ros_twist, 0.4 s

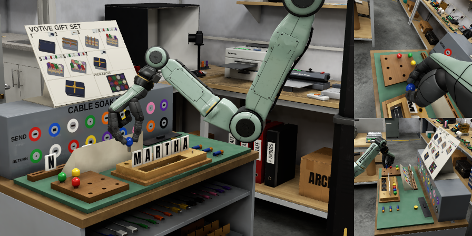R 536 215 158, -19 2 -98, 80 58 -14, 16, tips 19 37 148, 31 72 150, 8 72 150, -13 51 68. Base. Camera -462 1568 627, 51 -83 -24, -85 -52 1

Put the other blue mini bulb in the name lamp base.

twist: {linear: {x: 0.039, y: -0.219, z: -0.005}, angular: {x: 0.00, y: -0.03, z: 0.00}}
gripper: {position: 0.001}
thumb: {thumb_x: 0.000, thumb_y: 0.000, thumb_z: 0.000}
index: {index_x: 0.000, index_y: 0.000, index_z: 0.000}
middle: {middle_x: 0.000, middle_y: 0.000, middle_z: 0.000}
ring: {ring_x: 0.000, ring_y: 0.000, ring_z: 0.000}
cmd_vel: {linear: {x: 0.000, y: 0.000}, angular: {z: 0.000}}
